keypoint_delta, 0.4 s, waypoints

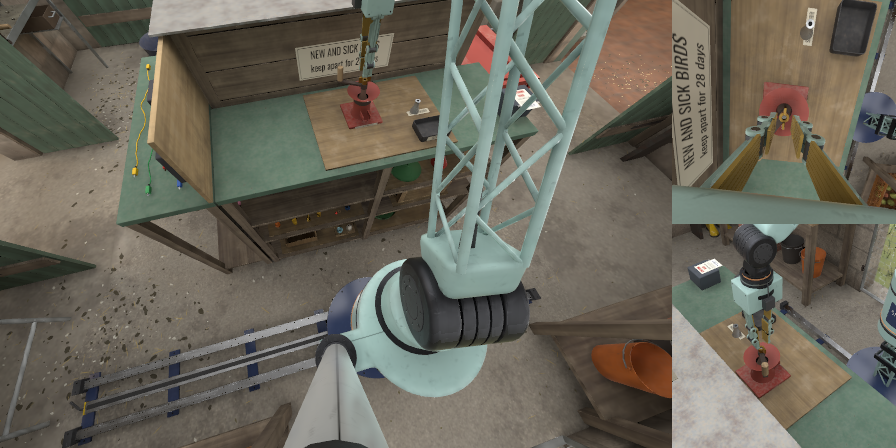R 107 493 844, 0 100 0, 24 0 -97, 30. Camera 703, 0 91 42, 100 0 0

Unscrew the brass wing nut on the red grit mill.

R502522500497500504502500496
